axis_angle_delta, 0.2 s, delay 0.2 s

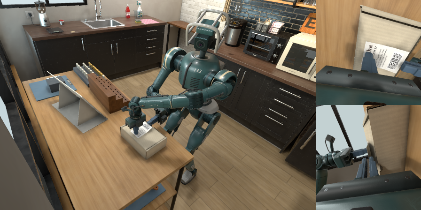R 445 30 96, 98 9 -15, -15 -1 -99, 8. L 549 40 88, -1 1 -100, -100 -9 1, 0. Base. Camera 968 698 875, -53 -61 -60, -79 61 7

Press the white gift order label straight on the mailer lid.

right position: -1.4 -0.4 0.3; gripper: 0.9
left position: 0.0 0.0 -0.5; rotation: 0.39 0.91 -0.14 0.2; gripper: 0.0
base: 0.0 0.0 0.0
